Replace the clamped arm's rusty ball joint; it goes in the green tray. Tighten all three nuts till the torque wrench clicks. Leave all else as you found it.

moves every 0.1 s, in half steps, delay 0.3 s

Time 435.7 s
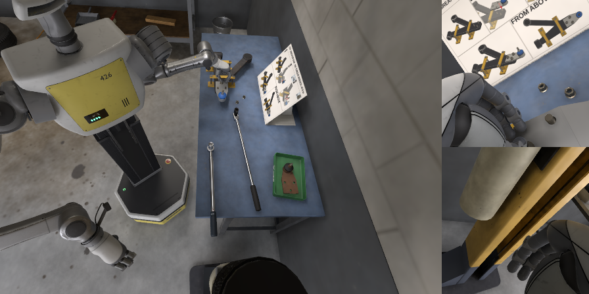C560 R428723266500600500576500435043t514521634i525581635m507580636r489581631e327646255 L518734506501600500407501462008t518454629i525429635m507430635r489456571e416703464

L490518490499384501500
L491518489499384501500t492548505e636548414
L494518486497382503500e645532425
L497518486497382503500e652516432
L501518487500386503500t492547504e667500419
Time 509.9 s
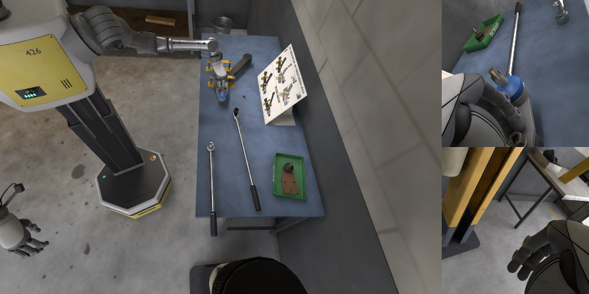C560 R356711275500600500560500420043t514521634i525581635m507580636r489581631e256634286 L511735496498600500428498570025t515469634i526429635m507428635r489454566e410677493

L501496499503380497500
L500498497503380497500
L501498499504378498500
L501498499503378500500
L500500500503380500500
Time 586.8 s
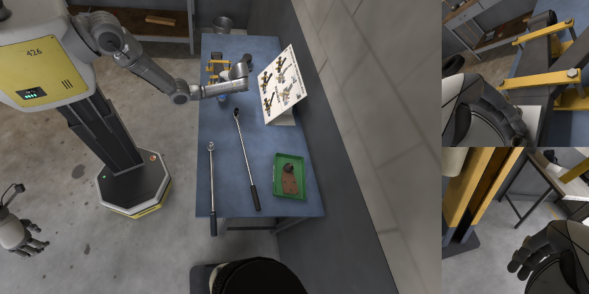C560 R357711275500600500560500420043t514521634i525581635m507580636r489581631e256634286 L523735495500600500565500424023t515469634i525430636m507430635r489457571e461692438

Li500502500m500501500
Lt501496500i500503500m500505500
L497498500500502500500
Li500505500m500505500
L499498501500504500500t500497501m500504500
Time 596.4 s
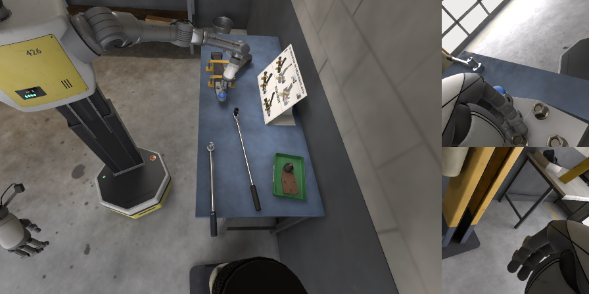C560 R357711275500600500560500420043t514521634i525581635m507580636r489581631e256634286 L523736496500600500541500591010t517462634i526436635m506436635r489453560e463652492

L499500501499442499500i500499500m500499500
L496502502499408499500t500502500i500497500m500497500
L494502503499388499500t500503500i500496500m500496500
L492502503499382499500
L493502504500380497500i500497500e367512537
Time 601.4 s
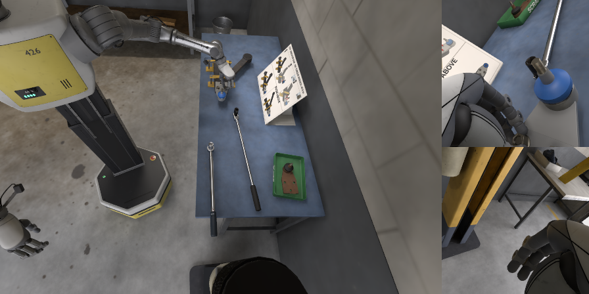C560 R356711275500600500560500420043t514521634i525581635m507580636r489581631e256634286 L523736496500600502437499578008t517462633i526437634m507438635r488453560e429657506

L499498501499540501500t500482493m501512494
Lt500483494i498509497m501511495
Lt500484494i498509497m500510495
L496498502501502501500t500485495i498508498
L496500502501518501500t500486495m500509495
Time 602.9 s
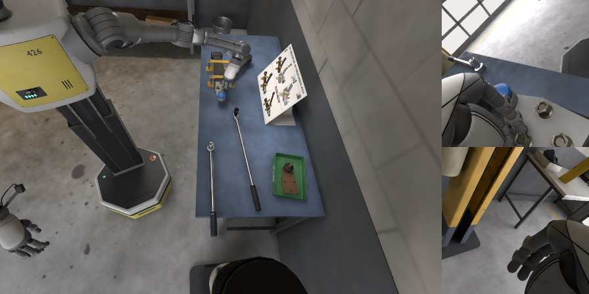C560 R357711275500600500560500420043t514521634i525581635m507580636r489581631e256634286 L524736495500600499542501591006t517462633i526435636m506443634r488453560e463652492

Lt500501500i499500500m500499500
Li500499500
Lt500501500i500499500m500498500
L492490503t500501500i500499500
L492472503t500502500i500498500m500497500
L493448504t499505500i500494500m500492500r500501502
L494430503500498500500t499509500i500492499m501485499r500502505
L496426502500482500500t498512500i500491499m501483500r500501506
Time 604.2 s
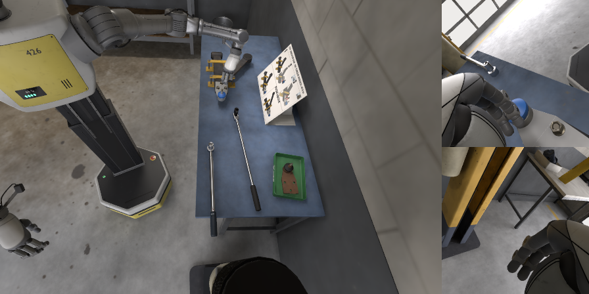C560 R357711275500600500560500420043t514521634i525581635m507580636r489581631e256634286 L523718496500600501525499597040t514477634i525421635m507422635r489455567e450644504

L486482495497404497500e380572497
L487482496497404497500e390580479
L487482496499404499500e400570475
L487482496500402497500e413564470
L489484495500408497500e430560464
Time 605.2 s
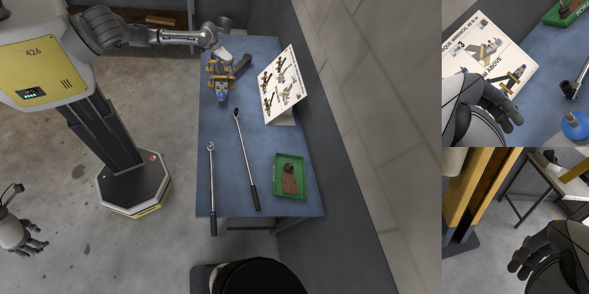C560 R356711275500600500560500420043t514521634i525581635m507580636r489581631e256634286 L517709495499600500402499521043t514479634i525420635m507420635r489457571e407670499

L499500501500496500500
hold
hold
hold
hold
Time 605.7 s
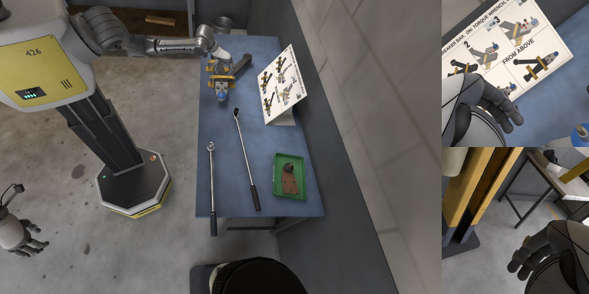C560 R356711275500600500560500420043t514521634i525581635m507580636r489581631e256635286 L517708494500600500400500497043t514479634i525420635m507420635r489457571e406675495

L499500499
hold
hold
hold
L499500499
L507502481497502500500
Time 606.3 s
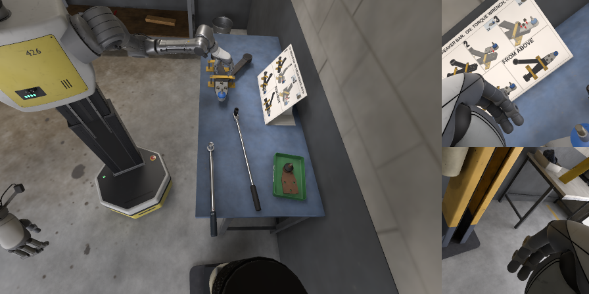C560 R356711275500600500560500420043t514521634i525581635m507580636r489581631e256634286 L517708494500600500400500498043t514479634i525420635m507420635r489457571e406675494

L521508443493508502500
L539512391486514503500e549514486
L553514339482522505500e572518479
L556512289478528506500e594522470
L549502247476534508500e615524457
L533486217476540511500e630518444
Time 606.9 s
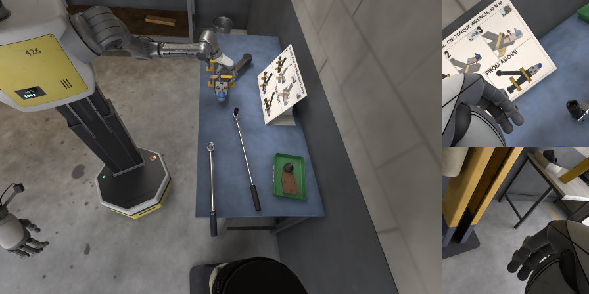C560 R356711275500600500560500420043t514521634i525581635m507580636r489581631e256634286 L524710473497600492400498507043t514479634i525420635m507420635r489457571e415678491

L508470200479544511500e644508432
L481456199483546512500e649496423
L452444216489546512500e652482415
L426438243496546510500e649466409
L410438281502542507500e640450409
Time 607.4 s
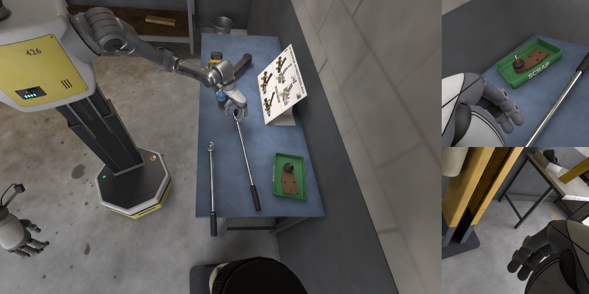C560 R357711275500600500560500420043t514521634i525581635m507580636r489581631e256634286 L528707401482596479409492541043t514479634i525420635m507420635r489457571e449681476

L406442323509536503500e630434411
L408452367516530501500e616422417
L418462406520524497500e601414425
L435468441521516495500e584412437
L451476468521510492500e568414448
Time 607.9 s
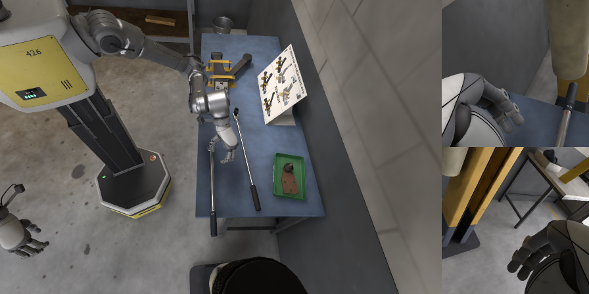C560 R357711275500600500560500420043t514521634i525581635m507580636r489581631e256634286 L507693349472596494429484568043t514479634i525420635m507420635r489457571e483668453

L467482485518504492500e555416459
L480486498517502491500e541428468
L490490507514500494500e530440476
L496492507510498495500e519458482
L499494507506498497500e511476488
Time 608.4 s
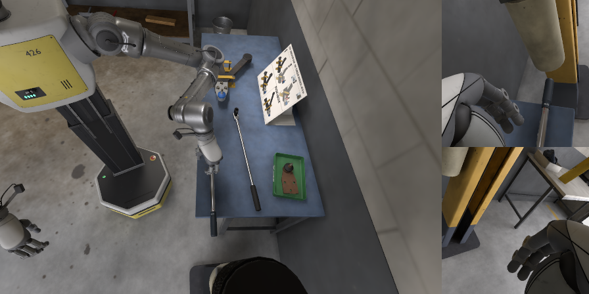C560 R356711275500600500560500420043t514521634i525581635m507580636r489581631e256634286 L496688341479597513433476570043t514479634i525420635m507420635r489457571e500646441

hold
hold
hold
hold
hold
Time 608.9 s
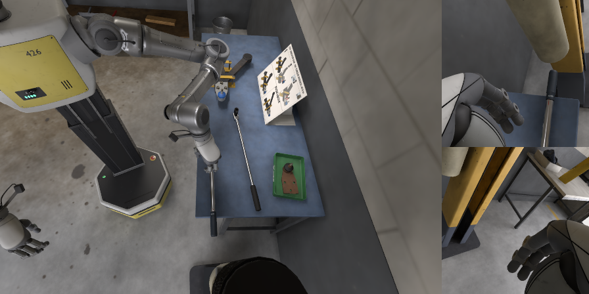C560 R356711275500600500560500420043t514521634i525581635m507580636r489581631e256634286 L496687342482597518432474568043t514479634i525420635m507420635r489457571e503640439

L497498503
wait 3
R501498499
R515500490497498497500
R546502469494496492500
R582500445490494488500 L497498500
R615496424488494483500e578536469
R644486411485492478500e601538466
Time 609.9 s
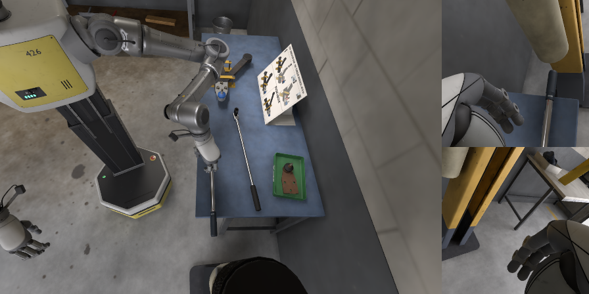C560 R361711272502600498561497421043t514521634i525580635m507580636r489581631e258636285 L495687343482597518432474568043t514479634i525420635m507420635r489457571e502640439

R668474406482490475500
R681462410481490474500
R681450418482490472500
R672444431484490474500
R654444447485492475500
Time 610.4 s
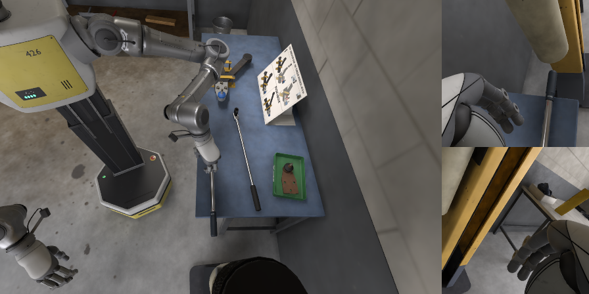C560 R399707249520597487565477427043t514521634i525580635m507580636r489581631e285646277 L495687342482597518432474568043t514479634i525420635m507420635r489457571e503640439

R629450462488494481500
R595458474491496483500
R560468485494498489500
R525484496
hold
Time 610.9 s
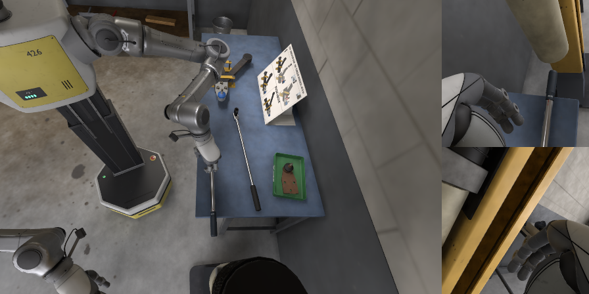C560 R436695235537591480564459435043t514521634i525580635m507580636r489581631e313651276 L496688342481597518432474568043t514479634i525420635m507420635r489457571e502640439

hold
R497498500
hold
B500497504
B501489515
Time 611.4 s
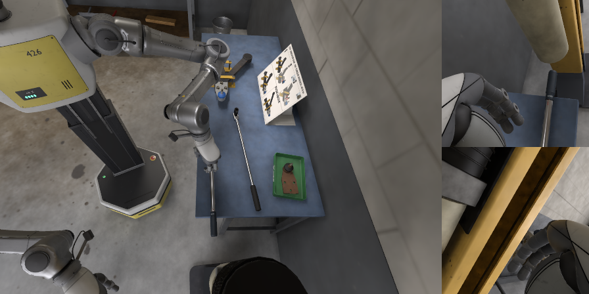C560 R440693235539590479563457435043t514521634i525580635m507580636r489581631e316652276 L495687343482597518432474568043t514479634i525420635m507420635r489457571e502640439

B502477531
B503466546
B504458559
B506451568
B507447574
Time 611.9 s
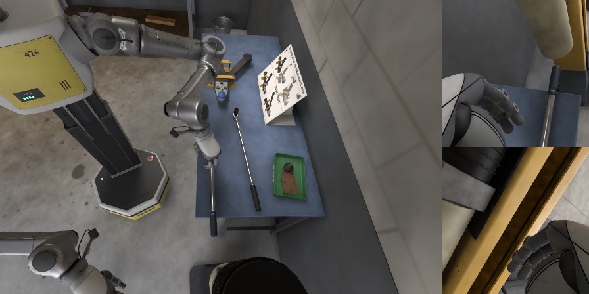C560 R447693238540590482568457441043t514521634i525580635m507580636r489581631e320652270 L494688350480597517427474563043t514479634i525420635m507420635r489457571e493640446

B507445576
B506447575
B506451569
B505458559
B503466547
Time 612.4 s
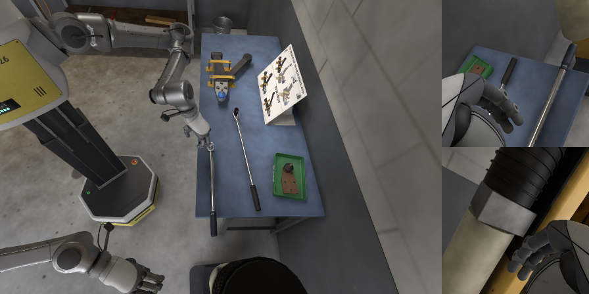C560 R466694251544590493581457460043t514521634i525580635m507580636r489581631e335652250 L483687371476597511413474542043t514479634i525420635m507420635r489457571e458640465

B502477532
B501489516
hold
B500499501
B500498502
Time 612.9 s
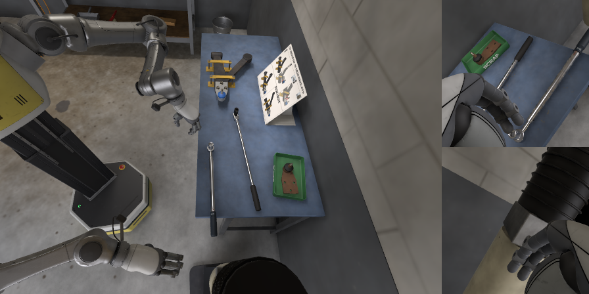C560 R475693260545589499586457472043t514521634i525580635m507580636r489581631e347652241 L474687382475597508408474529043t514479634i525420635m507420635r489457571e436640472

B500497504
B500496505
L494496497 B500495507
B500494508
B501493509
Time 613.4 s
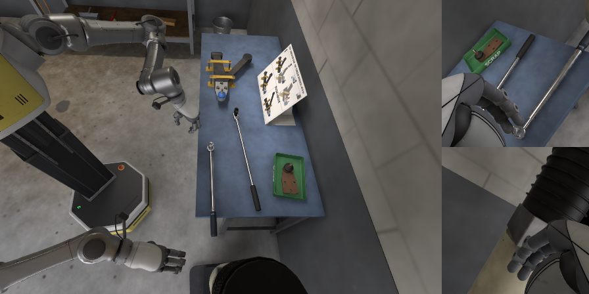C560 R476693262545590500586457473043t514521634i525580635m507580636r489581631e347652240 L474687383475597507408474528043t514479634i525420635m507420635r489457571e434640472

B501493510
B501492512
B500491513
B500490513
B501490514
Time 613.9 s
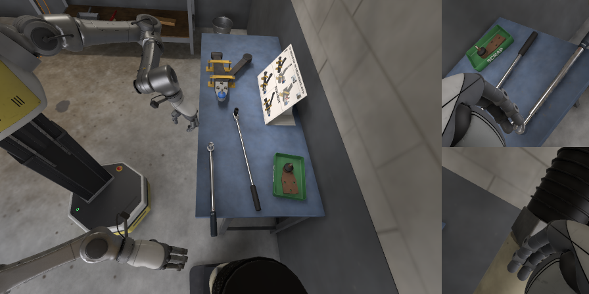C560 R478693264544590501587457476043t514521634i525580635m507580636r489581631e350652238 L472688386475597506407474525043t514479634i525420635m507420635r489457571e429640473

B501490515
B501489515
B501489515
B501489516
B500489516
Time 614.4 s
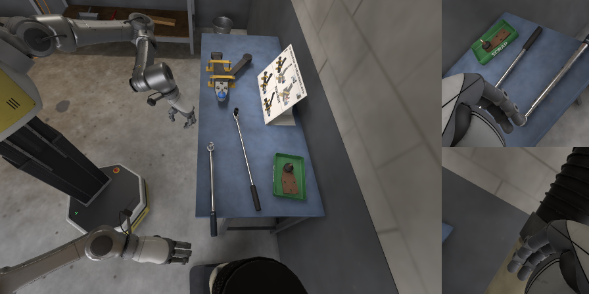C560 R480694268544590503588457480043t514521634i525580635m507580636r489581631e354652236 L468687389475597505405474520043t514479634i525420635m507420635r489457571e421640474

B500488516
B501488516
B501489516
B501489515
B501489514
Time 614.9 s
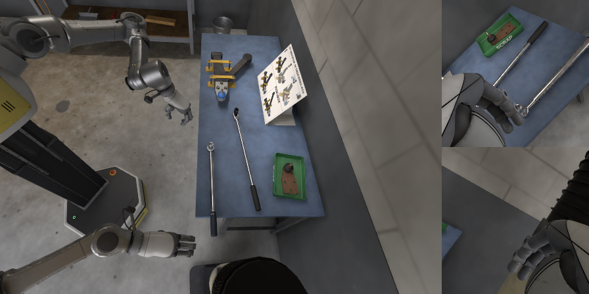C560 R483693273544590506589457486043t514521634i525580635m507580636r489581631e359652233 L464687393474597504404474514043t514479634i525420635m507420635r489457571e412640475

B501490514
B500491514
B500491513
B501491512
B501492511
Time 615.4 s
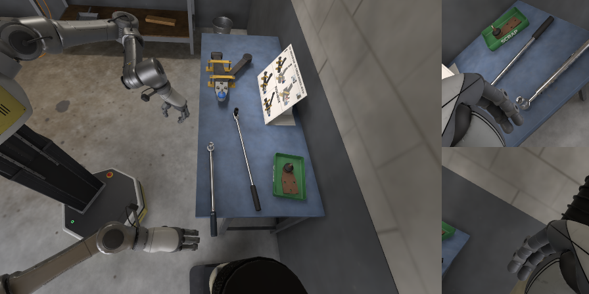C560 R486693277544590508590457490043t514521634i525580635m507580636r489581631e364652231 L460687396474597502404474509043t514479634i525420635m507420635r489457571e404640475

B500493510
B500494508
B501494507
B501495506
B500497505
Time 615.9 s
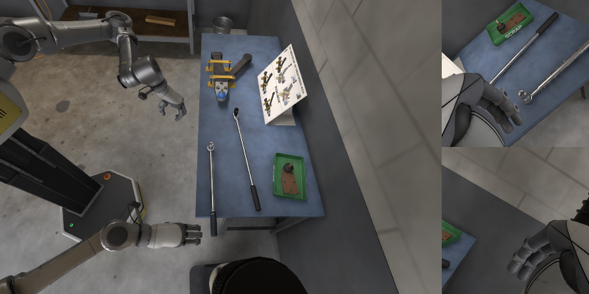C560 R487694280543590510590457494043t514521634i525580635m507580636r489581631e367652230 L457687398474597501404474506043t514479634i525420635m507420635r489457571e398640475

B500498503
B500498502
hold
hold
hold
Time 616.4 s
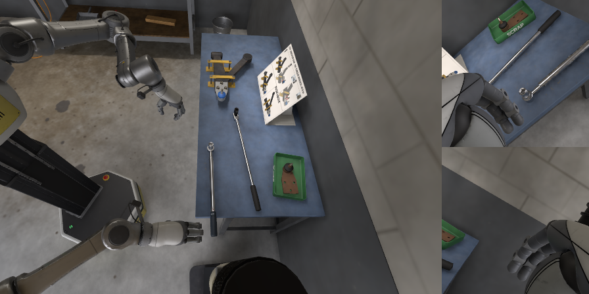C560 R488693281543590511590457495043t514521634i525580635m507580636r489581631e368652229 L456687398474597501404474504043t514479634i525420635m507420635r489457571e396640475

hold
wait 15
B501500501
B508502506
B520506515
B532509523
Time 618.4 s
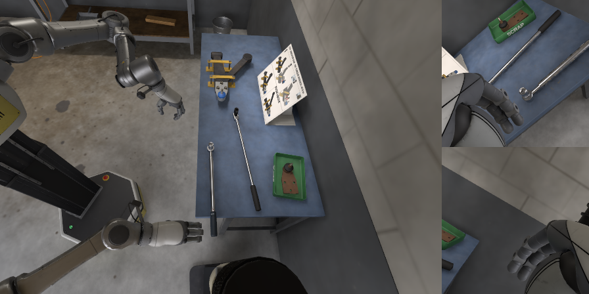C560 R488693281543590511590457495043t514521634i525580635m507580636r489581631e368652229 L456687399474597501404474504043t514479634i525420635m507420635r489457571e396640475

B540511529
B544513532
B543513532
B538511529
B530508523
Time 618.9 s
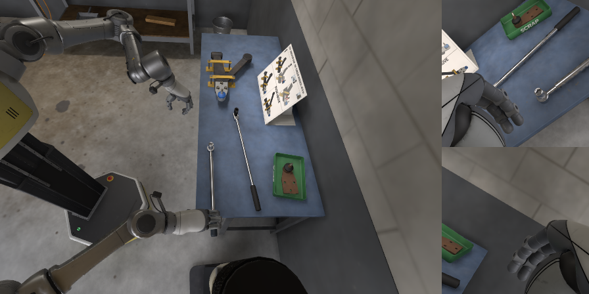C560 R510694295542590514590457502043t514521634i525580635m507580636r489581631e395652234 L469688409474597499404474496043t514479634i525420635m507420635r489457571e402640480

B518505514
hold
hold
hold
hold
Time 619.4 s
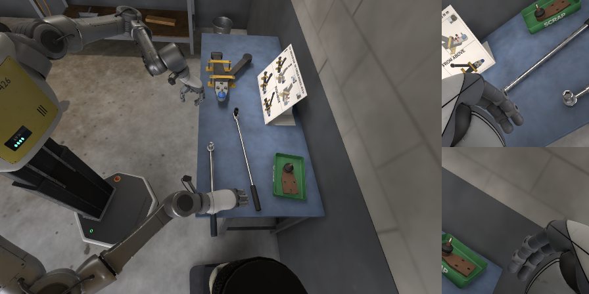C560 R526694309541590517590457509043t514521634i525580635m507580636r489581631e415652238 L477688420474597497404474490043t514479634i525420635m507420635r489457571e406640486

hold
R503502500
R499504499e503506503 L499504499e503508497
R494514497e501518501 L494514497e503520497
R494530497e503534503 L493528496e504536498
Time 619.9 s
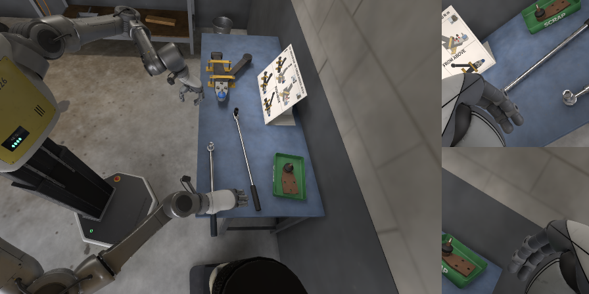C560 R526694308541590517590457508043t514521634i525580635m507580636r489581631e416652239 L477688420474597497404474490043t514479634i525420635m507420635r489457571e406640486

R496544499e502546504 L496542499e504548496
R499554499e500554508 L499554499e501556496
R499552499e499552507 L500554500e501552496
R497546500e500548506 L499548499e503548497
R496540499e502544504 L496540499e504546498
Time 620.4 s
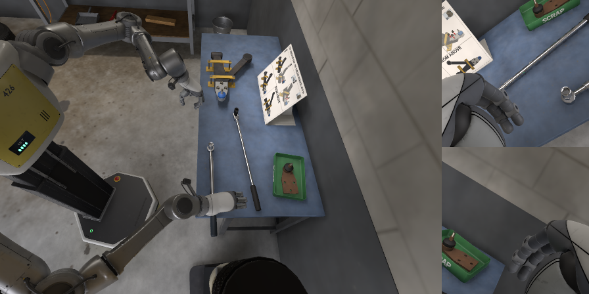C560 R526703308541590517590457508043t514521634i525580635m507580636r489581631e415660239 L477696420474597497404474490043t514479634i525420635m507420635r489457571e406649486

R496540499e503544503 L496538499e504546498
R497544497e503546503 L496542499e504548498
R499544499e503546503 L499544499e506550497
R499546499e502548504 L499546499e504552496
R497544497e502546504 L499542499e504548496
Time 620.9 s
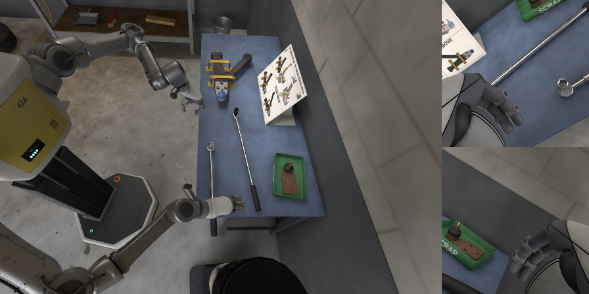C560 R525715308541590517590457508043t514521634i525580635m507580636r489581631e415672239 L476709420474597497404474490043t514479634i525420635m507420635r489457571e405660486

R496540499e502544504 L496540499e503544497
R496532499e504538501 L496532499e504540498
R497524500e506530500 L497524497e507536498
R499510499
L499500499
